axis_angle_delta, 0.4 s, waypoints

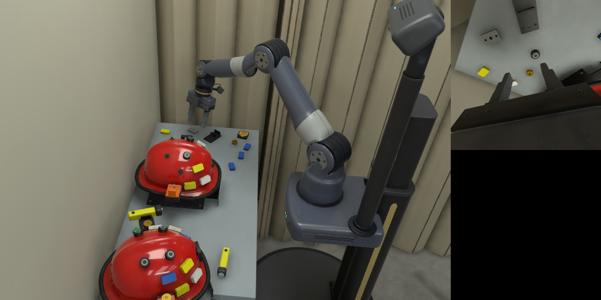R 529 -327 104, 16 21 -97, -83 56 -1, 58. Base. Camera 362 1166 1125, 2 -79 -61, -100 -7 5

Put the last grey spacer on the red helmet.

position: 2.7 -7.6 -5.1; rotation: -0.81 0.58 0.10 14.8
base: 0.0 0.0 0.0
